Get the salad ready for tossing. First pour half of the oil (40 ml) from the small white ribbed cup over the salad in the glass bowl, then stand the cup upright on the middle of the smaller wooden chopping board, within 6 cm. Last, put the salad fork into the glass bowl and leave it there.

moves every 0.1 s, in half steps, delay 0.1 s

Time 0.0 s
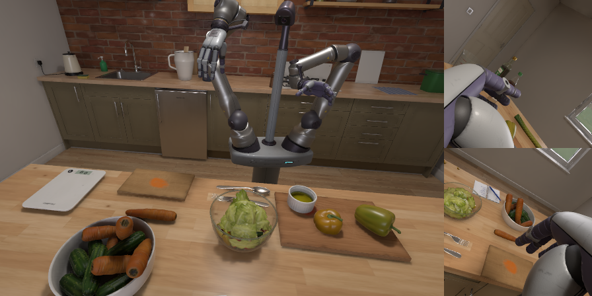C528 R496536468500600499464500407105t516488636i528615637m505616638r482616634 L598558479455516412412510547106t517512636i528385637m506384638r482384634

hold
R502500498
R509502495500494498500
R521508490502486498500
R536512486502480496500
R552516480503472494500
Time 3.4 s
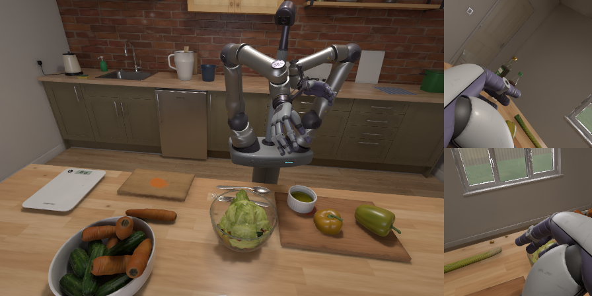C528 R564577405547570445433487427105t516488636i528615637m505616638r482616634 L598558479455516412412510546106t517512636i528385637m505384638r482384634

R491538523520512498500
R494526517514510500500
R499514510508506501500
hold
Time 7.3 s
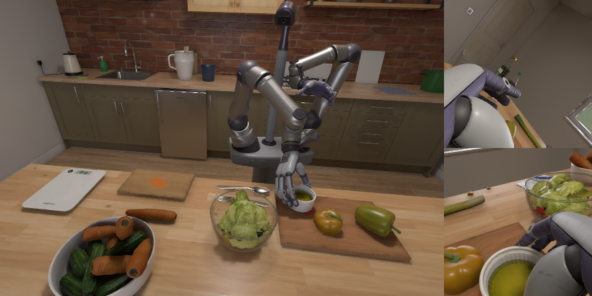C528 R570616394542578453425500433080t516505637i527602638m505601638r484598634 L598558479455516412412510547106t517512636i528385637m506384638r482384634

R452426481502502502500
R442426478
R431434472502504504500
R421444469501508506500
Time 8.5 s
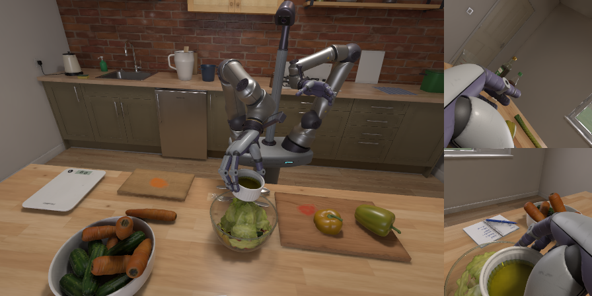C528 R518593375519586453415490448080t516505637i527602638m505601638r484598634 L598558479455516412412510547106t517512636i528385637m506384638r482384634

R446498480501508508500
R465498486501506506500
R483496492
R494498497
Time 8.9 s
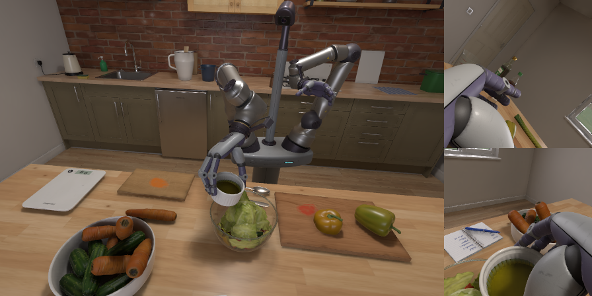C528 R507593371512588454413486452080t517505637i527602638m505601638r484598634 L598558479455516412412510546106t517512636i528385637m505384638r482384634

hold
hold
hold
hold
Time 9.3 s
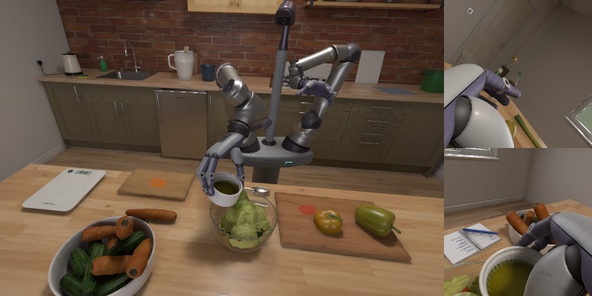C528 R507593371511588454413486452080t517505637i527602638m506601638r484598634 L598558479455516412412510547106t517512636i528385637m506384638r482384634

hold
hold
hold
hold
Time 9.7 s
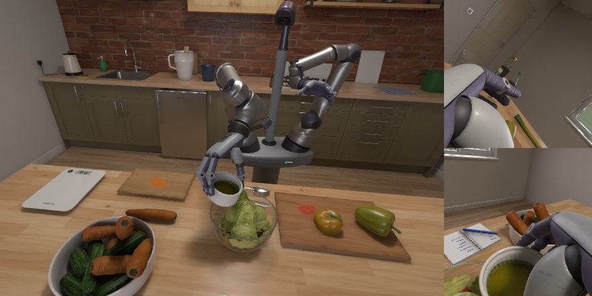C528 R507593371511588454413486452080t517505637i527602638m506601638r484598634 L598558479455516412412510547106t517512636i528385637m506384638r482384634

hold
hold
hold
hold
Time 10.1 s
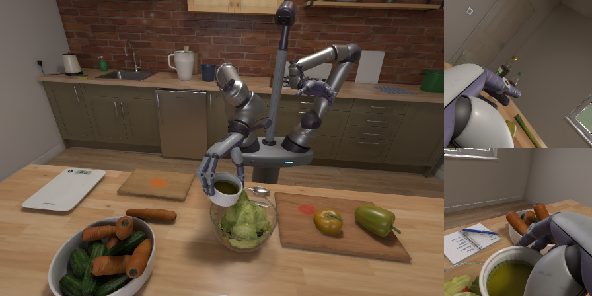C528 R507593371511588454413486452080t517505637i527602638m506601638r484598634 L598558479455516412412510547106t517512636i528385637m506384638r482384634

hold
hold
hold
hold
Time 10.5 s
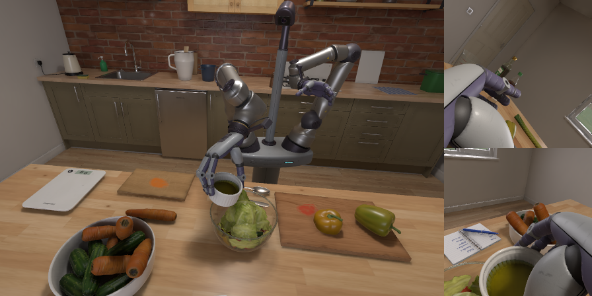C528 R507593371511588454413486452080t517505637i527602638m505601638r484598634 L598558479455516412412510547106t517512636i528385637m505384638r482384634

R500498500505500507500
R500496498508502515500
R502492496512502521500
R504490496513500526500
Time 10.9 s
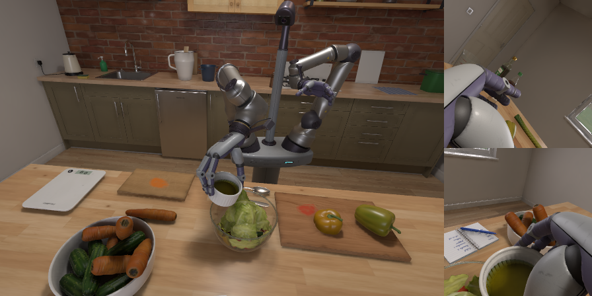C528 R507593371507590457414483452080t517505637i527602638m505601638r484598634 L598558479455516412412510546106t517512636i528385637m505384638r482384634

R506490497513500528500
R506492499513500528500
R504494498512500523500
R504496496510500521500
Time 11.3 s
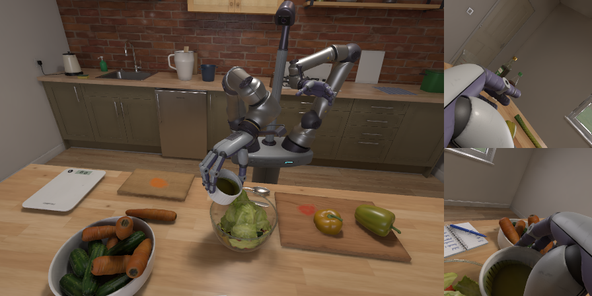C528 R507591371486594468419471450080t517505637i527602638m506601638r484598634 L598558479455516412412510546106t517512636i528385637m506384638r482384634

R504496496508500519500
R506496499508500517500
R506496499506500515500
R506496499506500515500
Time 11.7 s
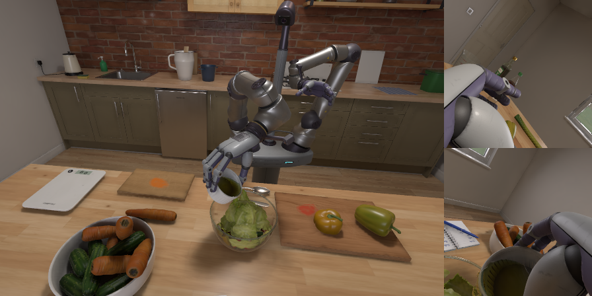C528 R508590371474593474423463447080t517504637i527602638m505601638r484598634 L598558479455516412412510546106t517512636i528385637m505384638r482384634

R504498498506500515500
R504498498507500513500
R504498498507500511500
R504498498505500511500t501532497i499481500
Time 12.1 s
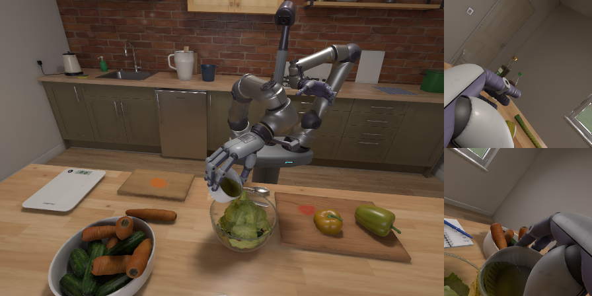C528 R508590370465591479427459445080t517504637i527602638m505601638r484598634 L598558479455516412412510546106t517512636i528385637m505384638r482384634

hold
hold
hold
hold
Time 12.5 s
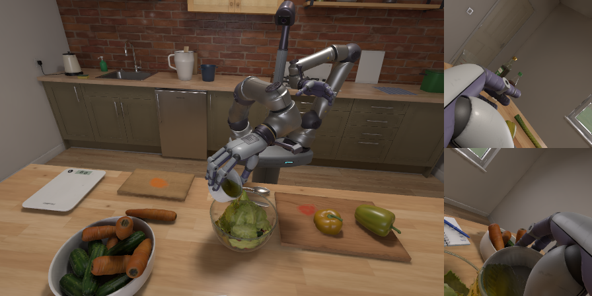C528 R508590370461590480429457445080t517504637i527601638m505601638r484598634 L598558479455516412412510546106t517512636i528385637m506384638r482384634

hold
hold
hold
hold
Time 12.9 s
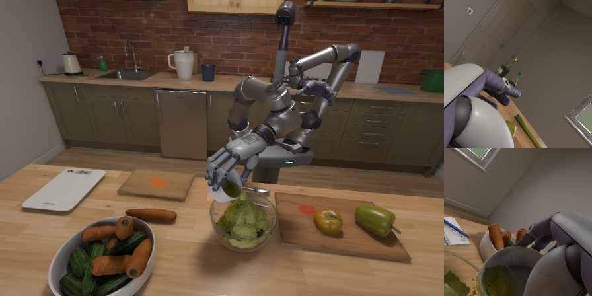C528 R508590370461590480429457445080t517504637i527601638m506601638r484598634 L598558479455516412412510547106t517512636i528385637m506384638r482384634

hold
hold
hold
R500500500500498498500
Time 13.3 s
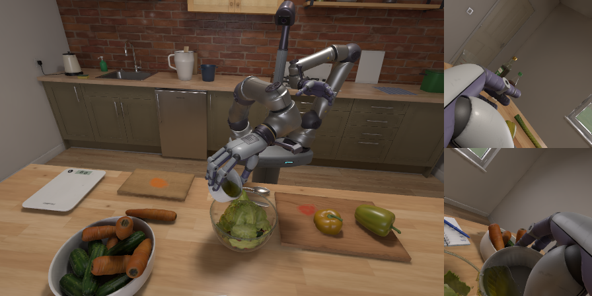C528 R508590370461590480429457445080t517504637i527601638m505601638r484598634 L598558479455516412412510547106t517512636i528385637m506384638r482384634

R498500500495500491500
R494500503492500483500
R491500505489500475500
R489500505485500470500
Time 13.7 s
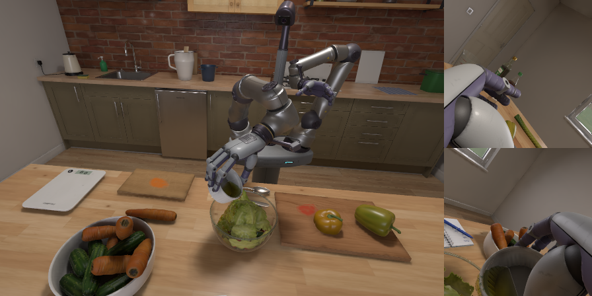C528 R508590370467592477426460446080t517504637i527601638m505601638r484598634 L598558478455516412412510547106t517512636i528385637m505384638r482384634

R491502505483500468500
R491504505485500468500
R494506503485500468500
R494508503485500468500
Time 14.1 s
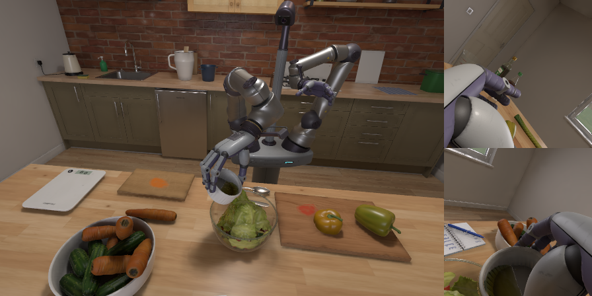C528 R507591371489593466418472450080t517504637i527601638m506601638r484598634 L598558479455516412412510547106t517512636i528385637m505384638r482384634

R494508503484500466500
R496510504483500468500
R496510504485500470500
R496510502487500470500
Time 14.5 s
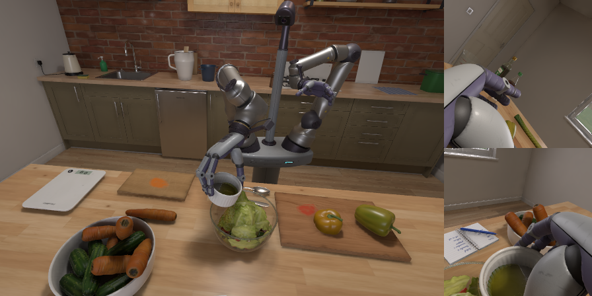C528 R507593371511588454413486452080t516505637i527601638m505601638r484598634 L598558479455516412412510547106t517512636i528385637m506384638r482384634

R498510500488500477500
R500508500492500481500
R500504502497500490500
hold
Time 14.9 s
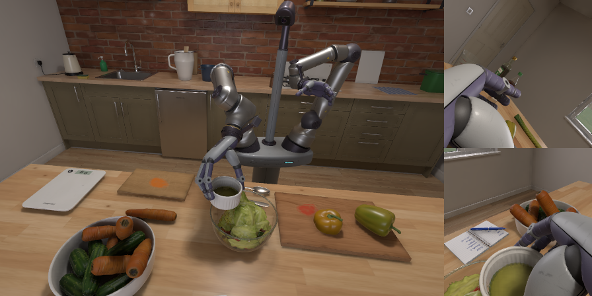C528 R507595371527580447412498453080t516505637i527601638m505601638r484598634 L598558479455516412412510547106t517512636i528385637m506384638r482384634

R500498500
hold
hold
hold
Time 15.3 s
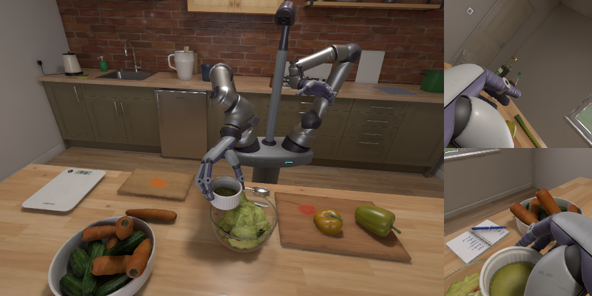C528 R507595371528580446412499453080t516505637i527601638m505601638r484598634 L598558479455516412412510547106t517512636i528385637m506384638r482384634

hold
hold
hold
hold
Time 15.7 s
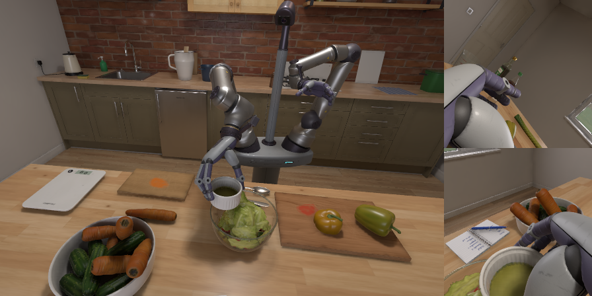C528 R507595371528580446412499453080t516505637i527601638m505601638r484598634 L598558479455516412412510547106t517512636i528385637m506384638r482384634

hold
hold
hold
R489500509498504500500
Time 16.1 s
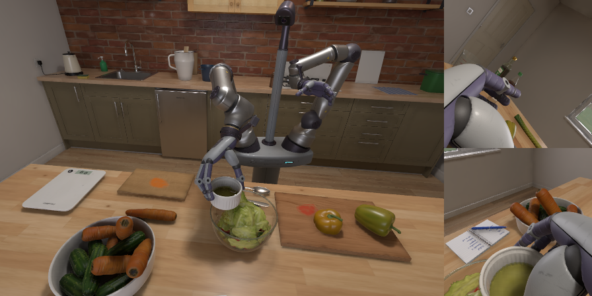C528 R507595371528580446412499453080t516505637i527601638m506601638r484598634 L598558479455516412412510547106t517512636i528385637m505384638r482384634

R476500520498508500500
R460500532500512500500
R445502542502514500500
R432504551500518500500
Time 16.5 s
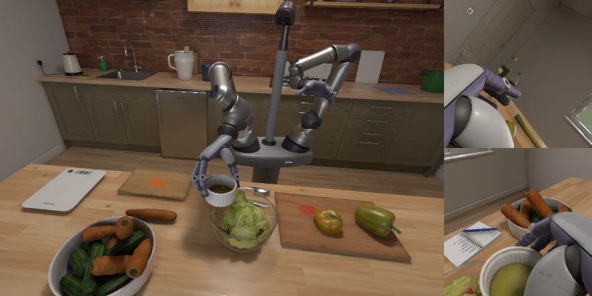C528 R501596376524579444409499459080t516505637i527601638m505601638r484598634 L598558479455516412412510547106t517512636i528385637m505384638r482384634

R425504558500522500500
R423504562502524500500
R423504560502522500500
R421504560500522500500
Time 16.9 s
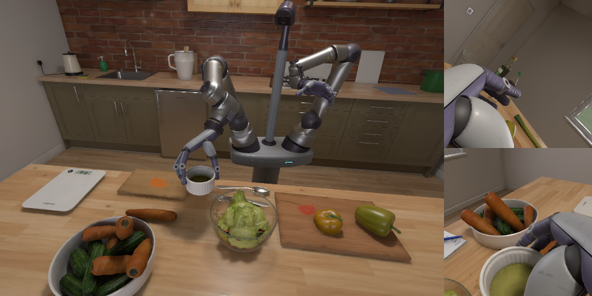C528 R486596387516579441404499472080t516505637i527601638m506601638r484598634 L598558479455516412412510547106t517512636i528385637m506384638r482384634

R425504558500522500500
R425508560502522502500
R425512558502520502500
R426522556502518500500
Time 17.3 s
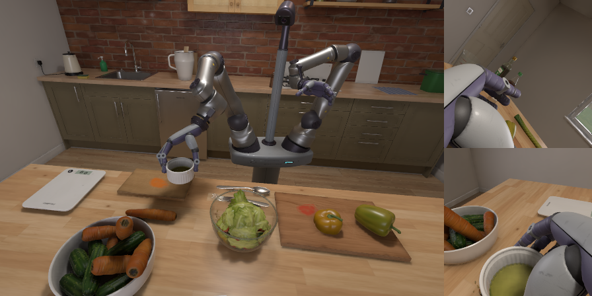C528 R469598401506579439401499489080t516505637i527601638m506601638r484598634 L598558479455516412412510547106t517512636i528385637m506384638r482384634

R428536555500518500500
R436548549500514500500
R443556544502508500500
R456554533502504500500
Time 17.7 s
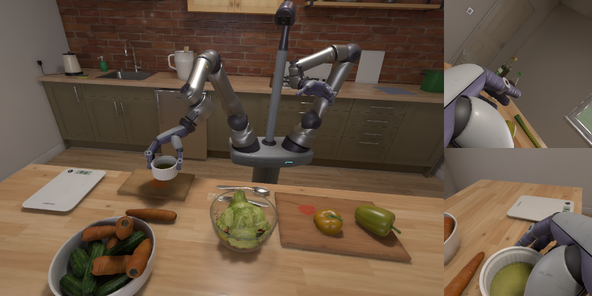C528 R452607414498579439400499502080t516505637i527601638m506601638r484598634 L598558479455516412412510547106t517512636i528385637m506384638r482384634

R469546523
R480536516500502500500
R487528511
R493512505
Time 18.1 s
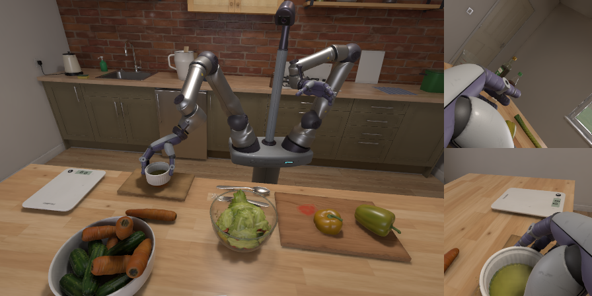C528 R446616419498579439400499503080t516505637i527601638m505601638r484598634 L598558479455516412412510547106t517512636i528385637m506384638r482384634

hold
hold
hold
Rt504531497i499480500m499490499
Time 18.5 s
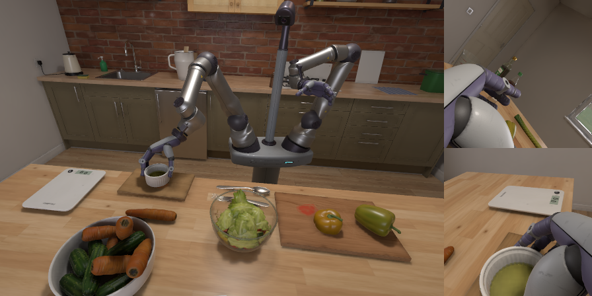C528 R445618419497579439400499504080t516505637i527601638m505601638r484598634 L598558479455516412412510547106t517512636i528385637m506384638r482384634

R500500500
hold
hold
hold
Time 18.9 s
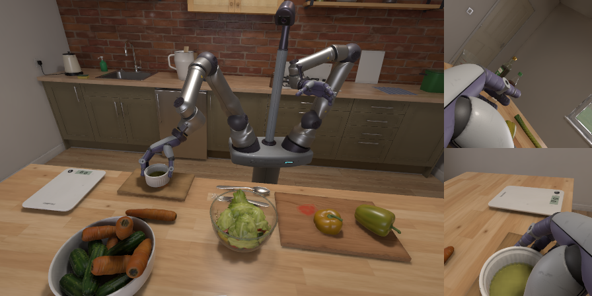C528 R445618419497579439400499504080t517504637i527601638m505601638r484598634 L598558479455516412412510547106t517512636i528385637m505384638r482384634

hold
Ri499481500m499490499
hold
hold
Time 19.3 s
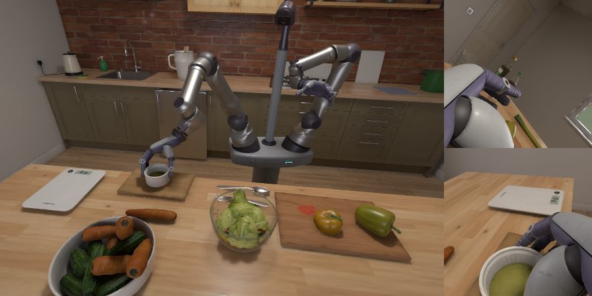C528 R445618419497579439400499504080t517504637i527601638m506601638r484598634 L598558479455516412412510547106t517512636i528385637m505384638r482384634

hold
R500502500
R500506500
R500508500
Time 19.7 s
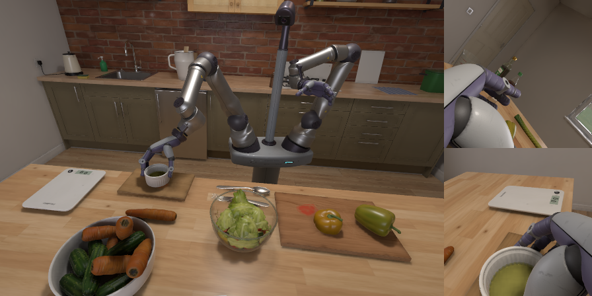C528 R445618419497579439400499504080t517505637i527601638m505601638r484598634 L598558479455516412412510547106t517512636i528385637m505384638r482384634

R500508500
R500508500
R502508502
R500498500
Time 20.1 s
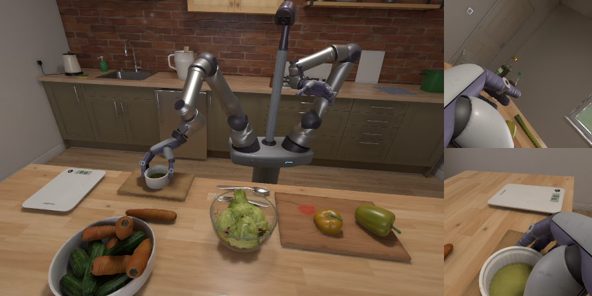C528 R445620419497579439400499504080t517504637i527601638m505601638r484598634 L598558479455516412412510547106t517512636i528385637m506384638r482384634

R500498500t501531498i499481501m499490500
hold
hold
hold
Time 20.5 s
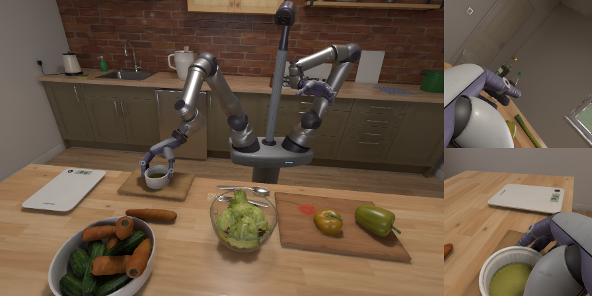C528 R445620419497579439400499504080t517504637i527601638m506601638r484598634 L598558479455516412412510547106t517512636i528385637m505384638r482384634

hold
hold
hold
hold
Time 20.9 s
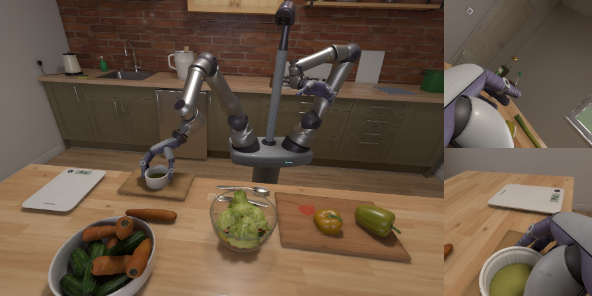C528 R445620419497579439400499504080t517504637i527601638m506601638r484598634 L598558479455516412412510547106t517512636i528385637m506384638r482384634

hold
Rt501519500i500488501m499494500
Rt500503500i500498500m500499500
Rt500499500i500501500m500501500r500501500
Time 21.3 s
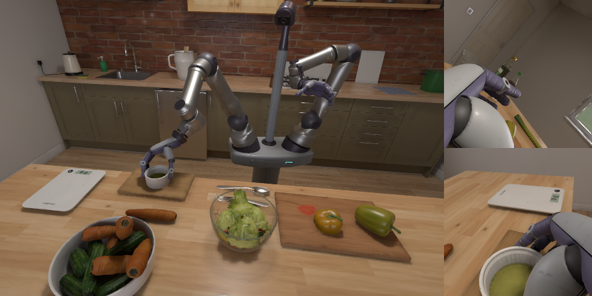C528 R445620419497579439400499504081t517504637i527602638m506601638r484598634 L598558479455516412412510547106t517512636i528385637m505384638r482384634

Rt500499500i500502500m500502500r500502500
Rt500499500i500502500m500502500r500503500
Rt500499500i500502500m500503500r500504500
Rt500492500i500504501m500507500r499510500
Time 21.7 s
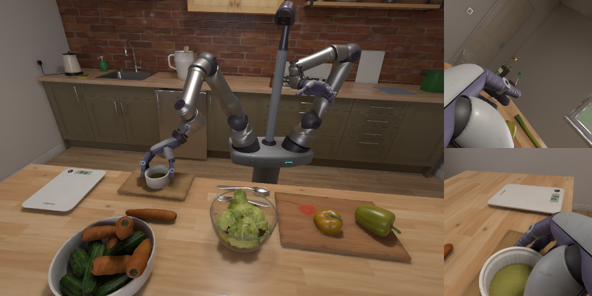C528 R445620419497579439400499504086t516501637i527604638m506603638r484600634 L598558479455516412412510547106t517512636i528385637m506384638r482384634

Rt501487499i501510499m500512500r499513500
Rt500488498r499509500
Rt500494499r499508500
Rm500502499
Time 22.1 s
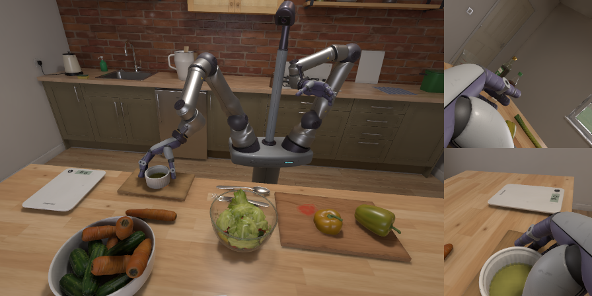C528 R445620419497579439400499504105t517490636i528613638m505614638r483612634 L598558479455516412412510547106t517512636i528385637m506384638r482384634

Ri500501500r500503500
hold
hold
hold
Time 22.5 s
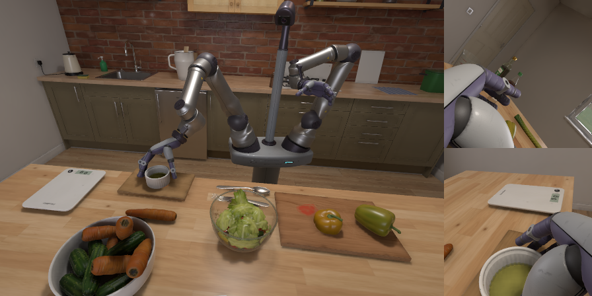C528 R445620419497579439400499504105t516488636i528615637m506615638r482616634 L598558479455516412412510547106t517512636i528385637m505384638r482384634

hold
hold
hold
hold
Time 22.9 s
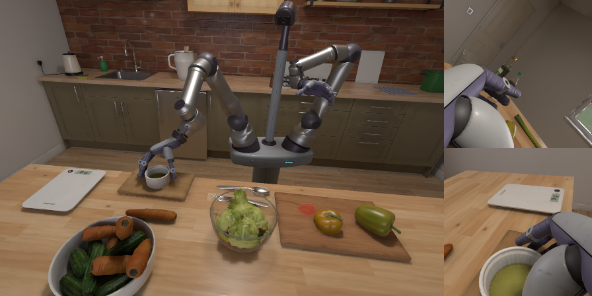C528 R445620419497579439400499504105t516488636i528615637m506616638r482616634 L598558479455516412412510547106t517512636i528385637m505384638r482384634

hold
R500498502
R501490508
R500476518
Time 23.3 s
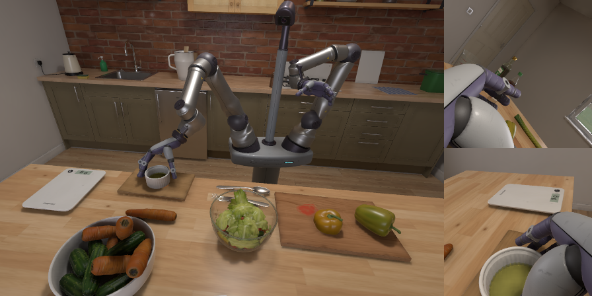C528 R445620420497580439400499504105t516488636i528615637m505616638r482616634 L598558479455516412412510547106t517512636i528385637m505384638r482384634

R501458526
R500444534
R500432538
R500428536
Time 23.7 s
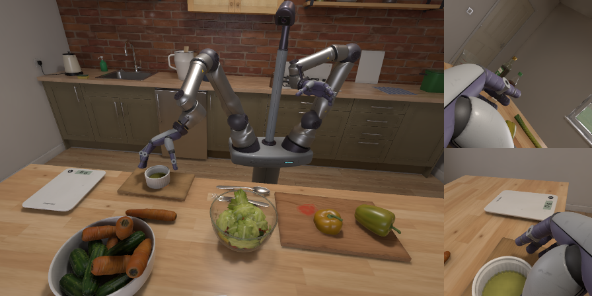C528 R445611425497579439400499504105t516488636i528615637m505616638r482616634 L598558479455516412412510547106t517512636i528385637m506384638r482384634

R501432530
R502444522
R500460514
R501474508
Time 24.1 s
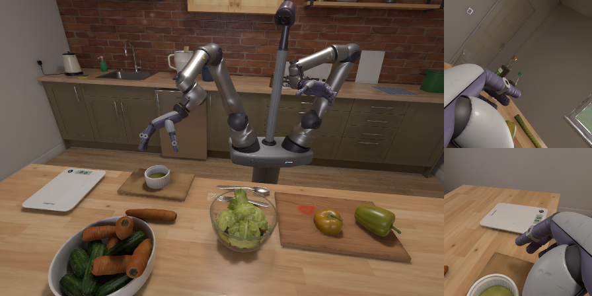C528 R445596432497579439400499504105t516488636i528615637m506616638r482616634 L598558479455516412412510547106t517512636i528385637m506384638r482384634

hold
R500498500
hold
hold
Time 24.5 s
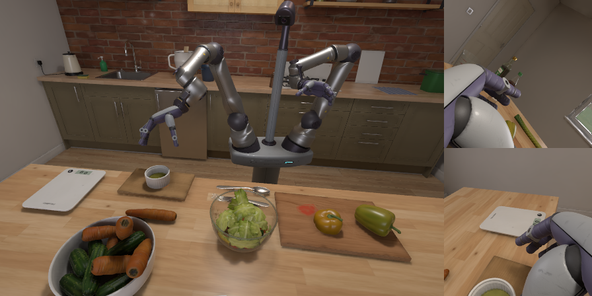C528 R445593433497580439400499504105t516488636i528615637m505616638r482616634 L598558479455516412412510547106t517512636i528385637m505384638r482384634

R500500500
hold
hold
hold
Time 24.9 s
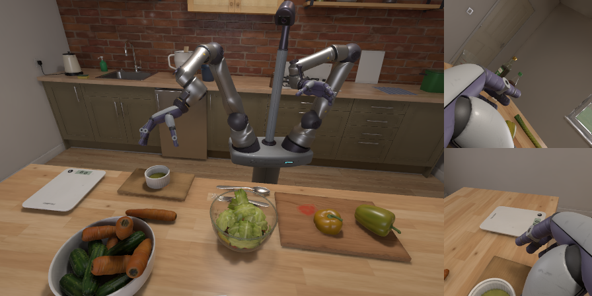C528 R445593433497579439400499504105t516488636i528615637m506616638r482616634 L598558479455516412412510547106t517512636i528385637m506384638r482384634

hold
hold
hold
hold
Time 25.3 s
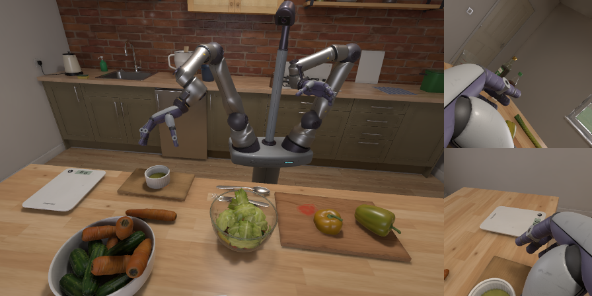C528 R445593433497579439400499504105t516488636i528615637m506616638r482616634 L598558479455516412412510547106t517512636i528385637m506384638r482384634

hold
hold
hold
hold
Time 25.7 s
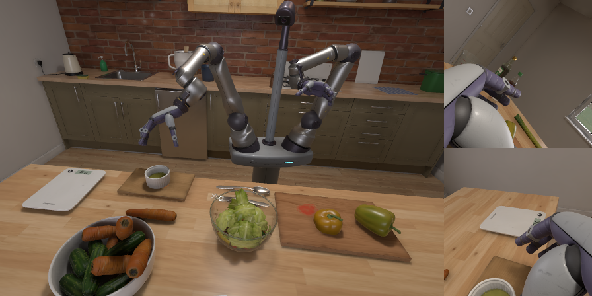C528 R445593433497579439400499504105t516488636i528615637m506616638r482616634 L598558479455516412412510547106t517512636i528385637m505384638r482384634

hold
hold
hold
hold
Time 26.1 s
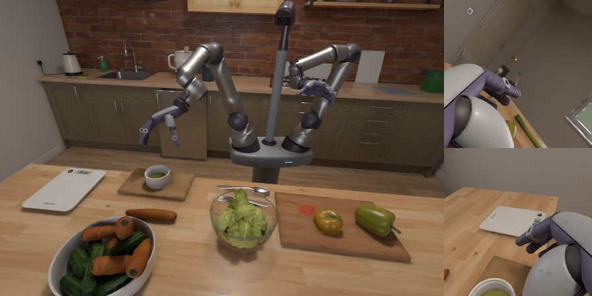C528 R445593433497579439400499504105t516488636i528615637m506616638r482616634 L598558479455516412412510547106t517512636i528385637m505384638r482384634

hold
hold
hold
hold
